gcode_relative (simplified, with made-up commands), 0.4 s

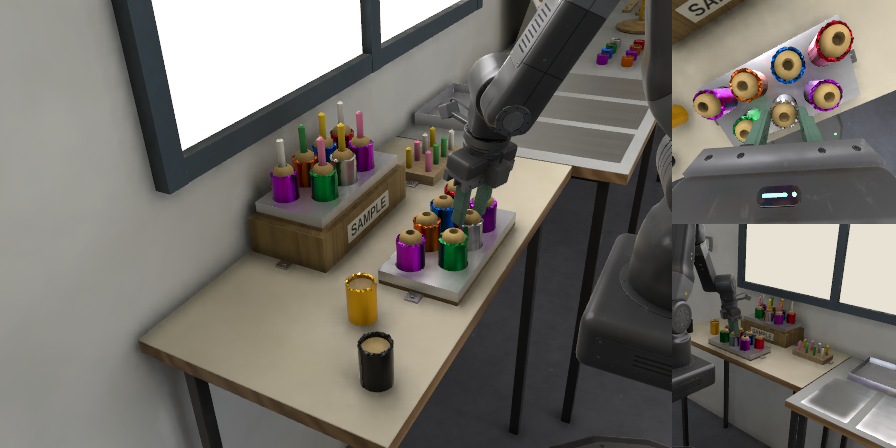R 381 -4 88, 18 -6 -98, -34 -94 0, 40. Base. Camera 60 863 607, 48 -72 -50, -85 -52 -7

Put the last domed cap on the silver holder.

G91 G1 X-0.4 Y-0.6 Z2.6 A0.5 B2.0 C0.0 S49.1
